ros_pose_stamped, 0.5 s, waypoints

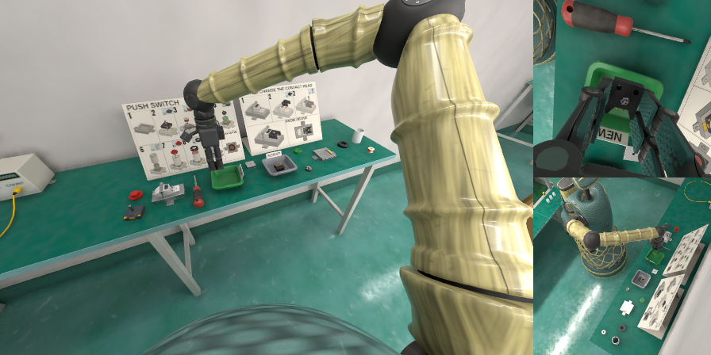R 685 123 108, 0 0 -100, 98 21 0, 34. Head -6 41. Camera 133 -10 497, 75 -8 -66, -10 -99 0
pose: {position: {x: 0.6854, y: 0.1235, z: 0.1076}, orientation: {x: 0.630, y: 0.776, z: 0.001, w: 0.000}}
gripper: {position: 0.0335}
head: {pan: -0.105, tilt: 0.717}

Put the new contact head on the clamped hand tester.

pose: {position: {x: 0.6488, y: 0.2581, z: 0.1101}, orientation: {x: 0.599, y: 0.801, z: -0.001, w: 0.000}}
gripper: {position: 0.0255}
head: {pan: -0.102, tilt: 0.716}
